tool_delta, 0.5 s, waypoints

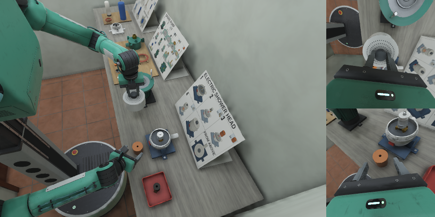R -125 845 356, 34 62 71, 91 -1 -42, 76. L -129 693 597, 0 100 -1, 98 0 19, 33. Base. Camera 915, 2 81 59, 100 -3 0

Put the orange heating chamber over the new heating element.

R501500569500500500500 L500500500500500500467 B500500500
